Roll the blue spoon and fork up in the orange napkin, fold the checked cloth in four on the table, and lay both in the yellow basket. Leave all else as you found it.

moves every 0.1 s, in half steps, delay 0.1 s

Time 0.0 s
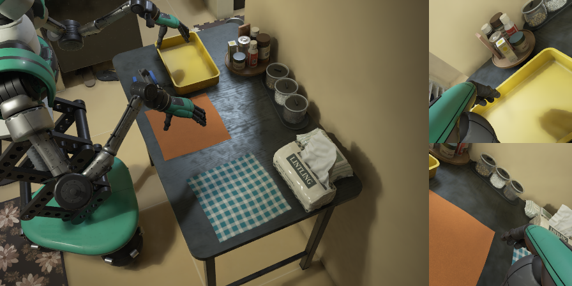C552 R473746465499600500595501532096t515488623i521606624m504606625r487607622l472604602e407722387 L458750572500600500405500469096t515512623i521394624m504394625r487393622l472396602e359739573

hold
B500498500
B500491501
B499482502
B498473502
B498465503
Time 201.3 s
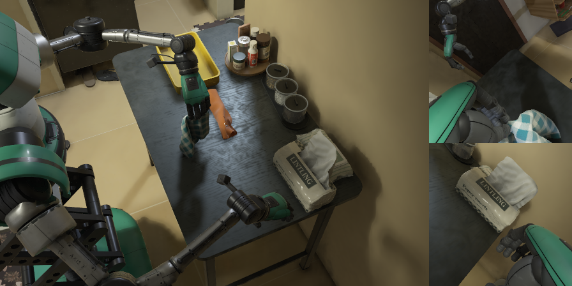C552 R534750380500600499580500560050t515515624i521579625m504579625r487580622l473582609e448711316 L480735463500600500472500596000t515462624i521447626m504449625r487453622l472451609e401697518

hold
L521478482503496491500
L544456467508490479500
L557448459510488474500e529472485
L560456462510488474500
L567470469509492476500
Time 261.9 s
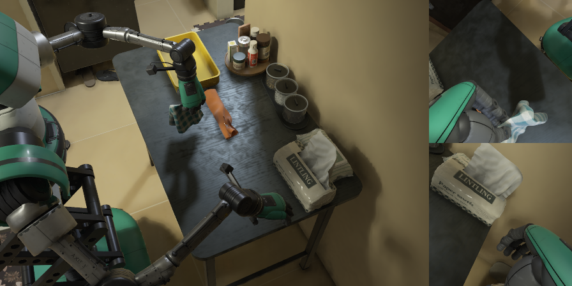C552 R534750381500600499593500536055t515512624i521582626m504582625r487582622l472585609e446717319 L474743479484590540467457584001t514465625i521450626m504449626r488453622l472451609e403693518

hold
hold
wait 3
L501506496515500505500
L503514492528500512500
L504518489535500515500
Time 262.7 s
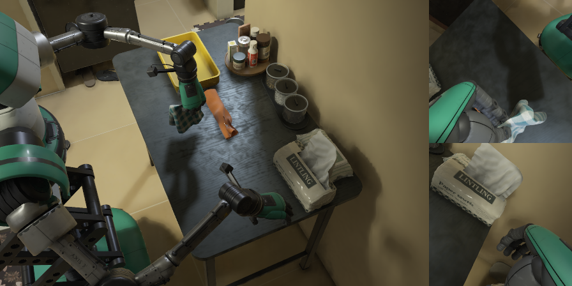C552 R534749381501600499593500536055t515512624i521582626m504582625r487582622l472585609e446717319 L474743479483588543468453582001t514465625i521450626m504449626r488453622l472451609e404693517

L504516489536500513500
L504516489536500513500
L505516487534500512500
L508524477526500510500
L512532466517500506500
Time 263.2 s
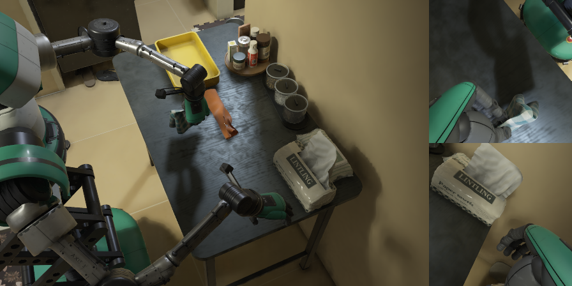C552 R534750381501600499593500536055t515512624i521582626m504582625r487582622l472585609e446717319 L475748477473566570476425562000t514465625i521450626m504449626r488453622l472451609e415691506

L515538459511500504500
L514536461509502503500
L510522474506502502500
L503508491
hold
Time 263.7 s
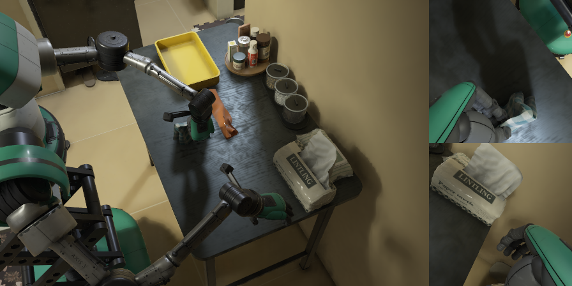C552 R534750380500600499593500536055t515512624i521582626m504582625r487582622l472585609e446717319 L478755469471558576479419554000t514465625i521450626m504449626r488453622l472451609e422694493

hold
hold
hold
hold
hold
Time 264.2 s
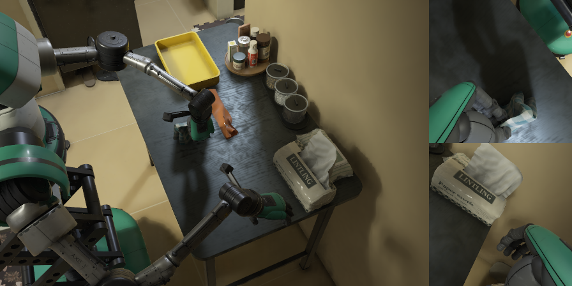C552 R534750381500600499593500536055t515512624i521582626m504582625r487582622l472585609e446717319 L478755469471559575479419555000t514465625i521450626m504449626r488453622l472451609e422695493

hold
hold
hold
hold
hold
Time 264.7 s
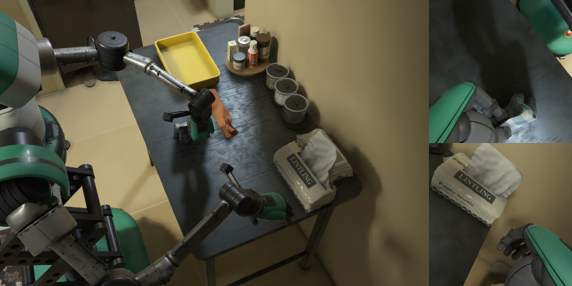C552 R534750381500600499593500536055t515512624i521582626m504582625r487582622l472585609e446717319 L478755469471559575479419555000t514465625i521450626m504449626r488453622l472451609e422695493

hold
hold
hold
hold
L508510479498500499500
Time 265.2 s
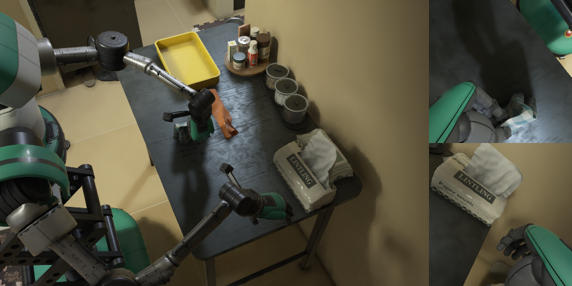C552 R534750381500600499593500536055t515512624i521582626m504582625r487582622l472585609e446717319 L478755469471559575479419555000t514465625i521450626m504449626r488453622l472451609e422695493

L514520461
L518526451496500499500
L519526454496500499500
L518526456492500497500e512506460
L515526459491500497500e510506465
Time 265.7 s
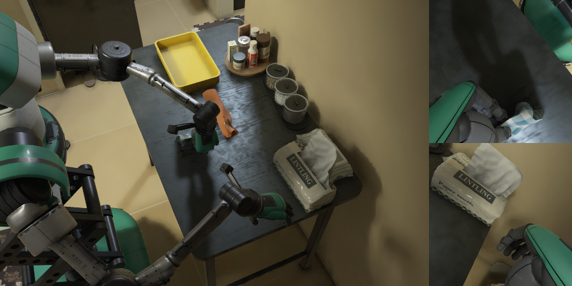C552 R534750381500600499593500536055t515512624i521582626m504582625r487582622l472585609e446717319 L481760460471561574478421557000t514465625i521450626m504449626r488453622l472451609e425697485

L516526461489500494500
L514526462489500494500
L512524466491500495500
L511524470491500497500
L510524472491500497500
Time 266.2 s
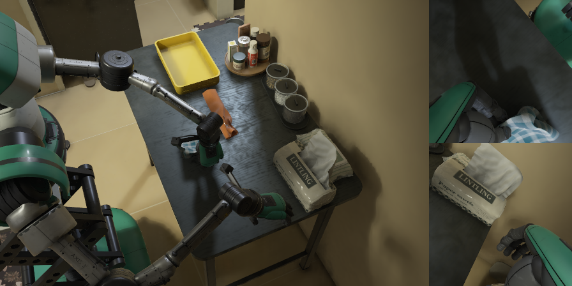C552 R534750381500600499593500536055t515512624i521582626m504582625r487582622l472585609e446717319 L485767450473568569475426563000t514465625i521450626m504449626r488453622l472451609e427699477

L511520476491500497500
L505514485
hold
L500500500
hold
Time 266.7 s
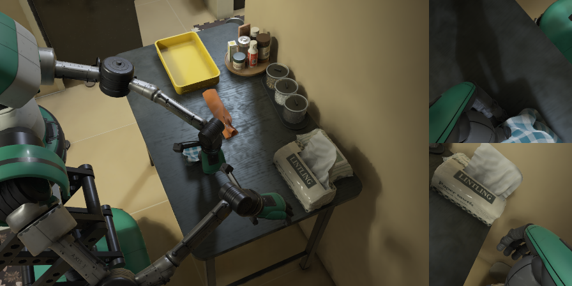C552 R534750381500600499593500536055t515512624i521582626m504582625r487582622l472585609e446717319 L487772445474572565474431567000t514465625i521450626m504449626r488453622l472451609e427702473

L501498498
L503500491
L507502481
L508504477
L506502479
L505500487
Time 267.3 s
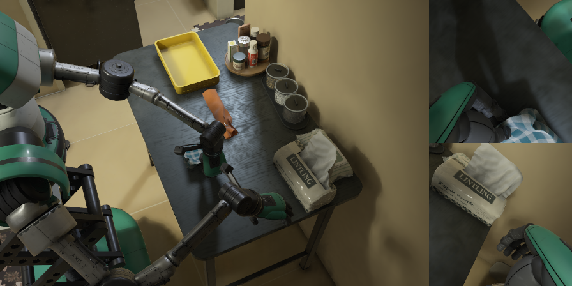C552 R534750381500600499593500536055t515512624i521582626m504582625r487582622l472585609e446717319 L488772442474572564474431567000t514465625i521450626m504449626r488453622l472451609e427701468

hold
L500500500
hold
hold
hold
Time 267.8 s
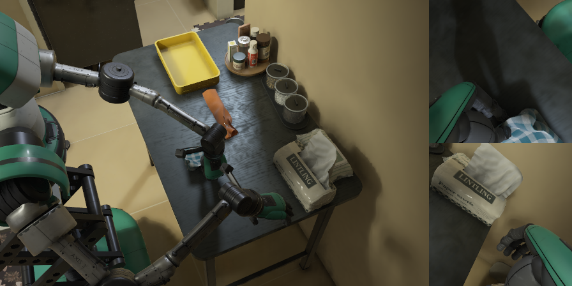C552 R534750381500600499593500536055t515512624i521582626m504582625r487582622l472585609e446717319 L489773440474572565474431567000t514465625i521450626m504449626r488453622l472451609e428701466

L501498498t502485495i499507497m500502498r499497501l499498501
L501496498t501500498i500491501m500489500r499485502l497486502
L501496498t501517499i500477501m500474501r499468502l498473502
L501496498t500525500i500468501m500472501r499470500l501471500
Lt500524500i500476499m500481499r501482498
L501496496t500512500m500490499r501491498
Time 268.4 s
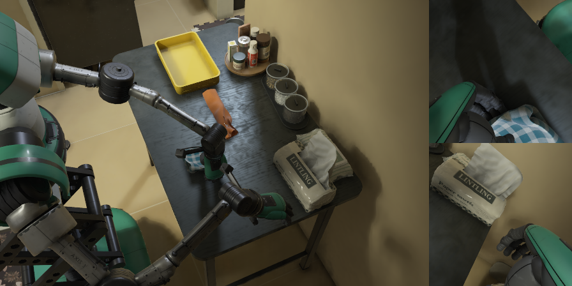C552 R534750381500600499593500536055t515512624i521582626m504582625r487582622l472585609e446717319 L489772440474572565474431567042t515481625i521425627m504424627r486423623l470423611e428701465

Li500496499m500495499l501494498
L501498496m500495499l501496499
L502496494498500499500
L503492491496502499500m500496500
L505486485492500497500
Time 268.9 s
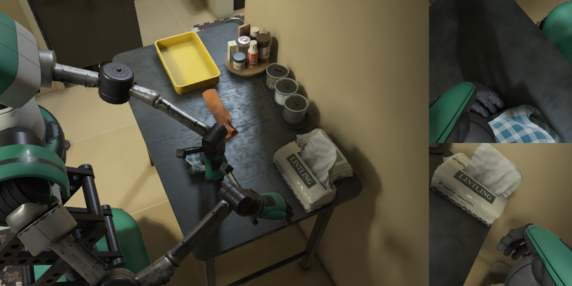C552 R534750381500600499593500536055t515512624i521582626m504582625r487582622l472585609e446717319 L490771439475572564474431567056t515489624i521418626m504418625r487418622l472415609e428701465

L507480481489500494500m500501501
L504474489482500491500
L501470498474500489500m500502500
L497468508468500488500e482504585
L495468513464500487500e474508589
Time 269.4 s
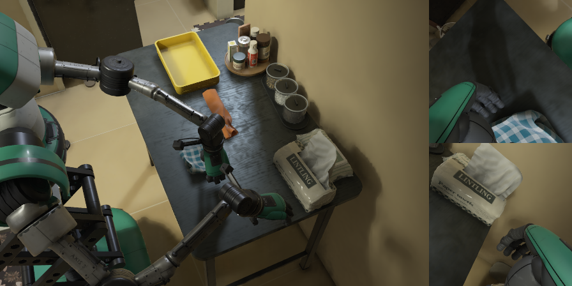C552 R534750380500600500593500536055t515512624i521582626m504582625r487582622l472585609e446717319 L491766435480582554470442576056t515489624i521418626m504417625r487418622l472415609e427700473

L493474519462500486500e467516586
L491484524464500487500
L490492528464500487500
L490498528465500485500
L489502530465500485500
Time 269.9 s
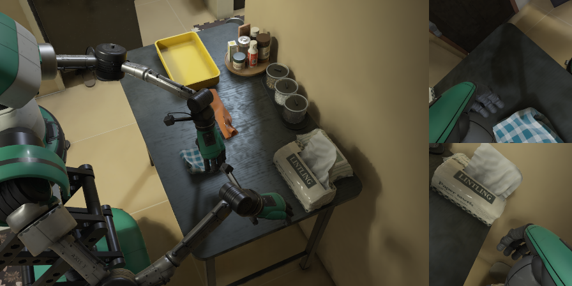C552 R534750381500600500593500536055t515512624i521582626m504582625r487582622l472585609e446717319 L489761439490596525465473590056t515489624i521417626m504418625r487418622l472415609e418705494

L488502528466500488500
L493502519479500492500
L497500508492500497500
hold
L499500497
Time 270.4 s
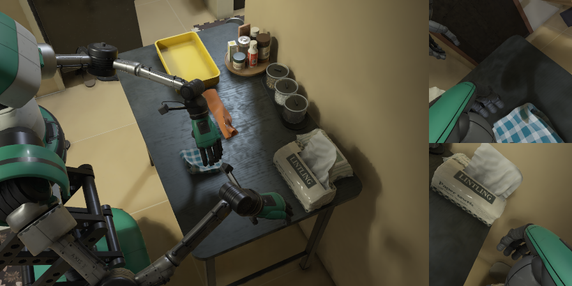C552 R534750381500600499593500536055t515512624i521582626m504582625r487582622l472585609e446717319 L488761443499600503464497593056t515489624i521417626m504418625r487418622l472415609e409711503

hold
hold
L503516491498502499500t500495500i500505500m500505500r500505500l500504500
L508532479
L508540477498504499500l500504500
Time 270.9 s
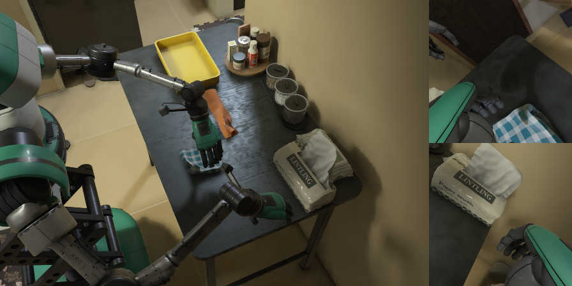C552 R534749381501600499593500536055t515512624i521582626m504582625r487582622l472585609e446717319 L488764442499600502464497593052t515487625i521420626m504420625r487420622l473417610e409712502

L508538484t500496500m500501500
L503538491t500499500
L501536496
L500534500
L500532500
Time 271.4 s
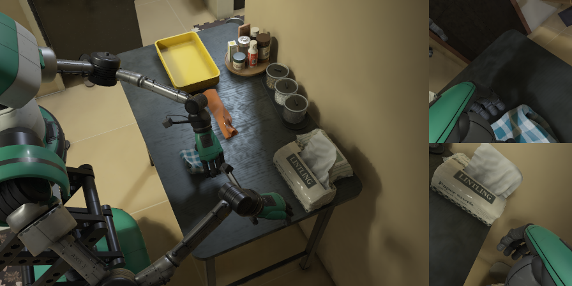C552 R534750381500600499593500536055t515512624i521582626m504582625r487582622l472585609e446717319 L490773439499600502466498594046t515483625i521422626m504422625r487422622l472420609e410715497

L500520500
hold
hold
hold
L499504504497500501500t499495500i500506500m500505500r500506500l500504500
L498502506496500499500
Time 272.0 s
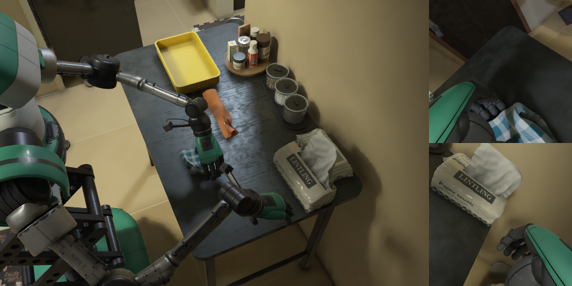C552 R534750381501600499593500536055t515512624i521582626m504582625r487582622l472585609e446717319 L490777438500600502466498594047t516484625i521423626m504422625r487422622l472420609e410717496

L497502508i500506500m500505500r500506500
L498504506t500495500i500506500m500505500r500506500l500504500
L498504506t500495500i500506500m500505500r500506500l500504500
L495504507i500506500m500505500r500506500
L495504507t499495500i500506500m500505500r500506500l500504500
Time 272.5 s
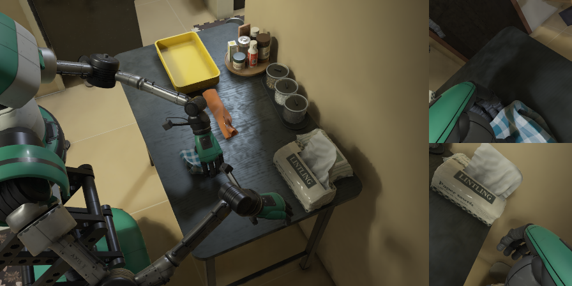C552 R533749381501600499593500536055t515512624i521582626m504582625r487582622l472585609e446717319 L489776440500600501466499594033t516479625i521432626m504430625r487432622l472426609e409717497

L497504508t499495500i500506500m500505500r500506500l500504500
L497504508t500495500i500507500m500505500r500506500l500505500
L497504508t500494500i500507500m500505500r500506499l500505500
L497504508t500494500i500507500m500505500r500506499l500505500e498494506
L497504508t500494500i500507500m500505500r500506500l500506500
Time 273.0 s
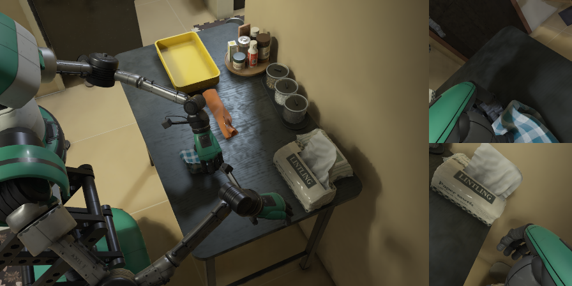C552 R533749381501600499593500536055t515512624i521582626m504582625r487582622l472585609e446717319 L489776441501600501466499594019t515473625i521441626m504437625r487440622l472432610e408717498

L497504508t500493499i500508499m500505500r500505500l500506500
L495506507t499493499i500509498m500505500r500505500l500506500
L495506509499500502500t499493500m500505500r501506500l500506500
L496504511t500494500i499504499m500506500r501506500l500506500
L496506511t500498499m500506499r501506499l500506500
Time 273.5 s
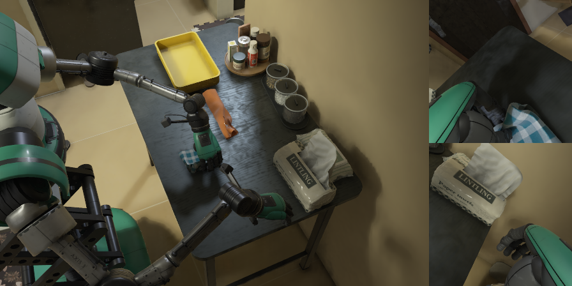C552 R534750380500600499593500536055t515512624i521582626m504582625r487582622l472585609e446717319 L488776442501600500466500594007t515468625i522448626m504444626r487447622l472441610e408716499

L497506509m500507499l501506500
Lt500499499m500507499r500503499l501506500
L496504505t501490498i500505498m500502499
L497498503t501483496i499508497m501502498
L497492503t502477493i499511496m501503497
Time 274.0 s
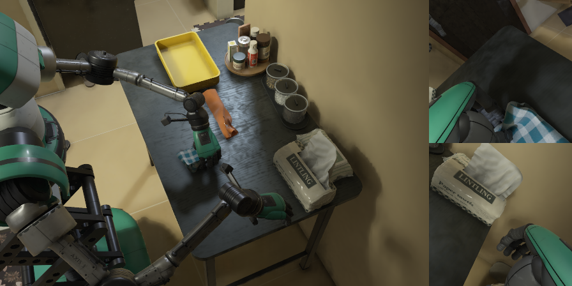C552 R534750381501600499593500536055t515512624i521582626m504582625r487582622l472585609e446717319 L488776444500600500466500594005t515469625i521449626m504450626r487452622l473450610e407716500

L499484504t502480493i499511496
L499476504
L499470504
L498464506t502480493i498511495
L497462509
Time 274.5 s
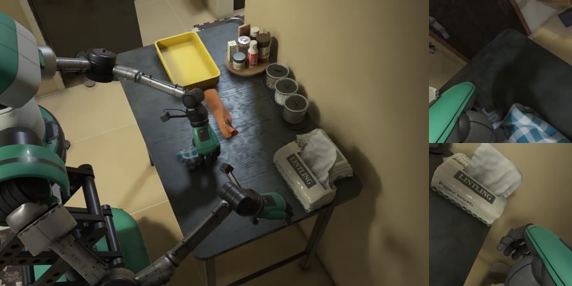C552 R534750381500600499593500536055t515512624i521582626m504582625r487582622l472585609e446717319 L487772445500600500466500594000t515465625i522450626m504449625r487452622l473451610e407715502

L497464509m500505497
L495476507
hold
L500498500
hold
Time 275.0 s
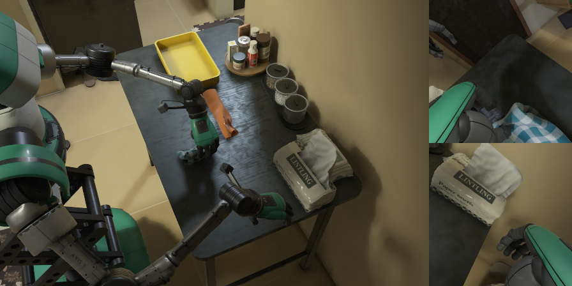C552 R534750381501600499593500536055t515512624i521582626m504582625r487582622l472585609e446717319 L486765446500600500466500594000t515464624i521449626m504448625r487452622l473451610e406713504

hold
L499490504
L498482506
L497476508
L495478507
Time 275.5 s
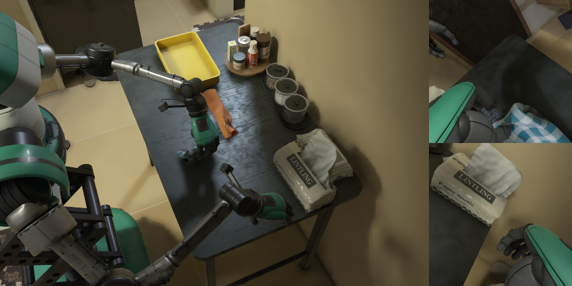C552 R534750381500600499593500536055t515512624i521582626m504582625r487582622l472585609e446717319 L487763447500600500466500594000t515464624i521449626m504448625r487452622l473451610e406712505

L495478509
L497480508
L499486504
hold
hold
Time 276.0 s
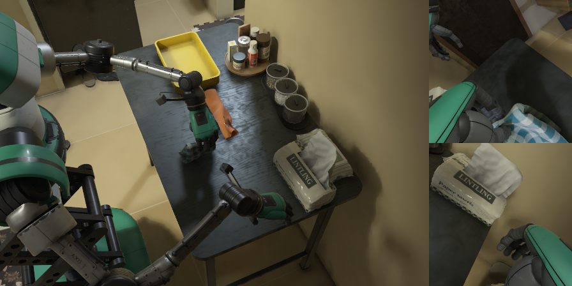C552 R534750381500600499593500536055t515512624i521582626m504582625r487582622l472585609e446717319 L486758449500600500466500594000t515464624i521449626m504448625r487452622l473451610e405711507

L500498500
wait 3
R470496495 L499484504
R440492491 L495468507
R425490490 L494458511
R425490490 L493458512e498480516
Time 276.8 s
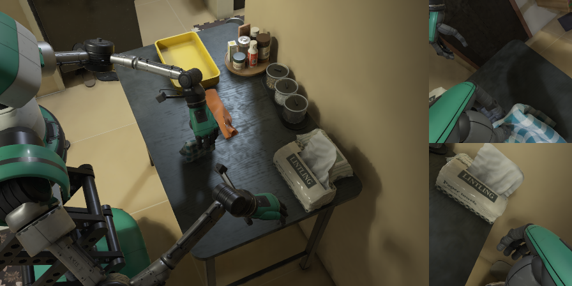C552 R528749380501600499593500536056t515512624i521582626m504582625r487582622l472585609e443716315 L486755449500600500466500594000t515464624i521449626m504448625r487452622l473451610e405710508

R425490490e466470447 L493456519e495478519
R425492490 L491452524
R426490488 L490448526
R429492489 L489450524
R455494494 L492466516
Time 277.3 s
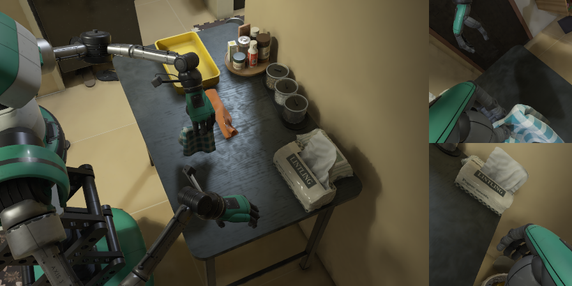C552 R509747377501600499593499536056t515512624i521582626m504582625r487582622l472585609e433708302 L484743454500600500466500594000t515464624i521449626m504448625r487452622l473451610e404705512

R482498498
hold
hold
hold
hold
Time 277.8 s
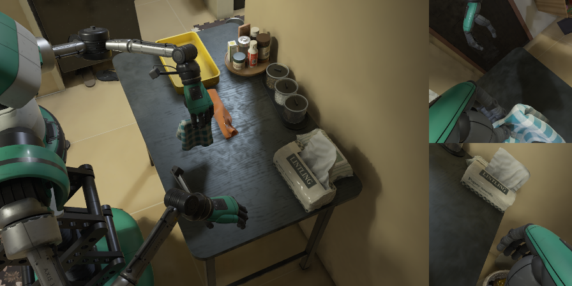C552 R503746377500600499593500536056t515512624i521582626m504582625r487582622l472585609e431705298 L483739456500600500466500594000t515464624i521449626m504448625r487452622l473451610e403703514

hold
hold
hold
hold
hold
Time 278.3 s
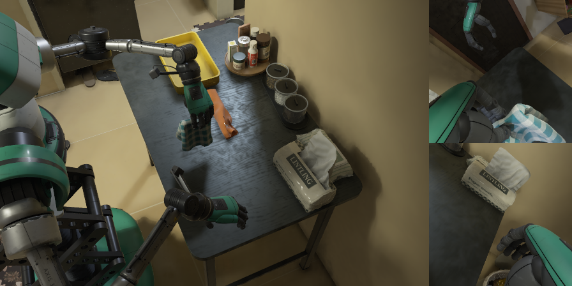C552 R503746377500600499593500536056t515512624i521582626m504582625r487582622l472585609e431705298 L483739456500600500466500594000t515464624i521449626m504448625r487452622l473451610e403703514

hold
hold
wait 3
B501502500
B503511500
B508524499
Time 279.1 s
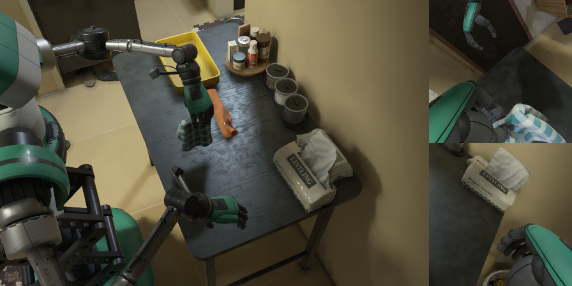C552 R503746377500600500593500536056t515512624i521582626m504582625r487582622l472585609e431705299 L483739456500600500466500594000t515464624i521449626m504448625r487452622l473451610e403703514

B512538499
B516549499
B518556499
B519558498
R500500500 B518556498
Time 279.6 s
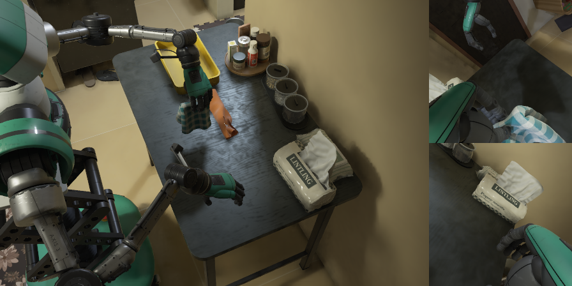C552 R502746398500600499593500536056t515512624i521582626m504582625r487582622l472585609e429705319 L482739478500600500466500594000t515464624i521449626m504448625r487452622l473451610e402703535

B516550498
B513540499
B509528499
hold
hold
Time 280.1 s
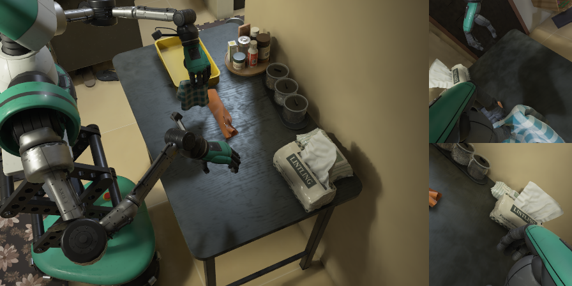C552 R500746422500600499594500535056t515512624i521582626m504582625r487582622l472585609e427705343 L481739502500600500467500594000t515464624i521449626m504448625r487452622l473451610e402703559

hold
hold
hold
hold
hold
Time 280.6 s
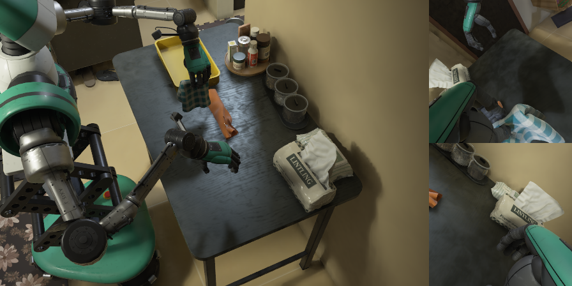C552 R500746422500600500594500535056t515512624i521582626m504582625r487582622l472585609e427705344 L481739501500600500467500594000t515464624i521449626m504448625r487452622l473451610e402703560

hold
hold
hold
hold
hold
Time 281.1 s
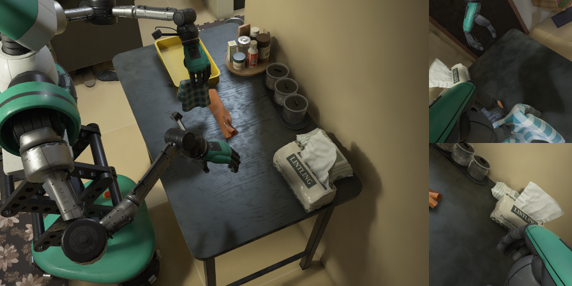C552 R500746422500600499594500535056t515512624i521582626m504582625r487582622l472585609e427705344 L481739501500600500467500594000t515464624i521449626m504448625r487452622l473451610e402703560

hold
hold
hold
hold
hold
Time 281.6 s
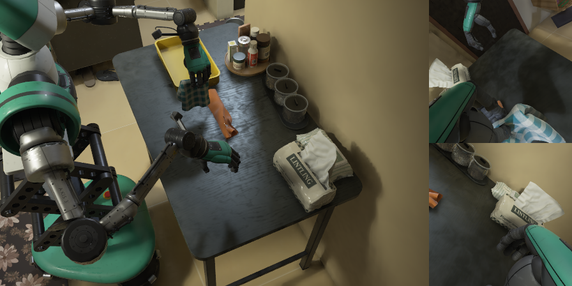C552 R500746422500600499594500535056t515512624i521582626m504582625r487582622l472585609e427705344 L481739502500600500467500594000t515464624i521449626m504448625r487452622l473451610e402703560

hold
hold
hold
L499482538500498500500
L497466573500496500500
L496460596500494500500
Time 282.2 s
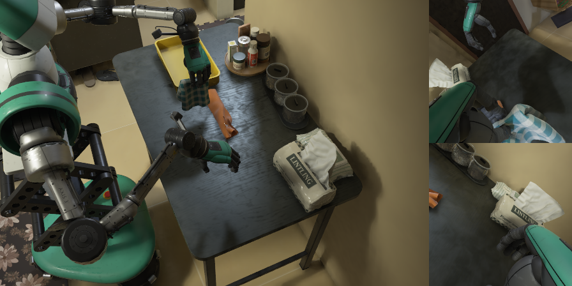C552 R500746422500600499594500535056t515512624i521582626m504582625r487582622l472585609e427705344 L481739502500600500467500594000t515464624i521449626m504448625r487452622l473451610e401703560

L493466597500496500500
L487476604502498501500
L479486607504498501500
L476494610506500502500e467482527
L474498610505500504500e471480524
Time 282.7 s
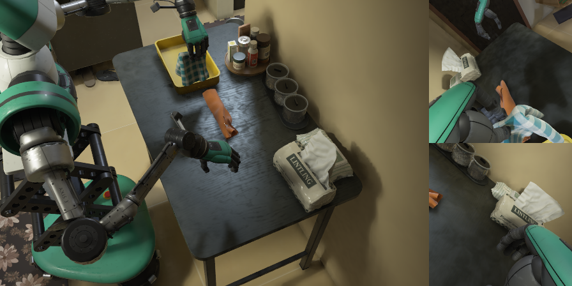C552 R500746422500600499594500535056t515512624i521582626m504582625r487582622l472585609e427705344 L479731527500600501463499593000t515464624i521449626m504448625r487452622l473451610e393698568

L474500610505500504500e474482519
L472500609506500502500
L471504606508500503500
L471508600509500503500
L471516587513500507500
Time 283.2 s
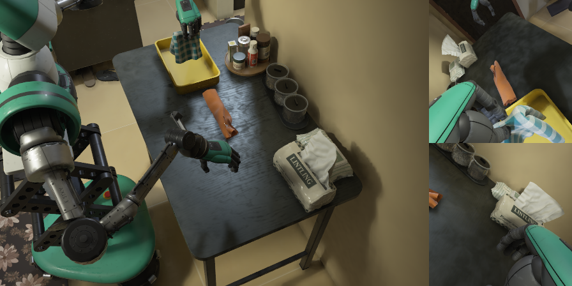C552 R500746422500600499594500535056t515512624i521582626m504582625r487582622l472585609e427705344 L472731559498600506463494593000t515464624i521449626m504448625r487452622l473451610e387694573

L473524575516500508500
L477534560520500509500
L481542548523500508500
L488554528525500509500
L496556511522500510500
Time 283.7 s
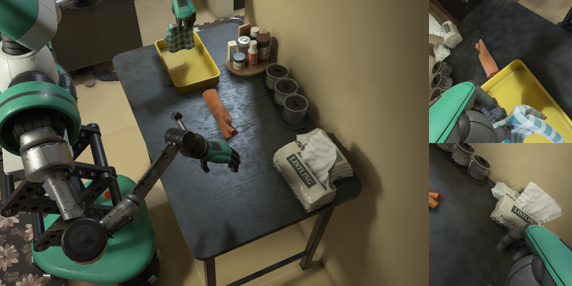C552 R500746422500600499594500535056t515512624i521582626m504582625r487582622l472585609e427705344 L466738578492598520464478591000t515464624i521449626m504448625r487452622l473451610e384694574

L500538500
L500514500506500502500
hold
hold
hold
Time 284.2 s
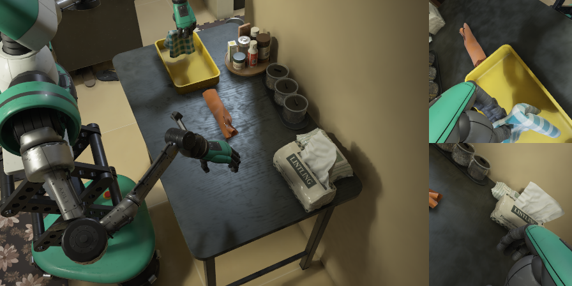C552 R500746422500600499594500535056t515512624i521582626m504582625r487582622l472585609e427705344 L465746580488594531465467588000t515464624i521449626m504448625r487452622l473451610e385695573

hold
hold
hold
hold
hold
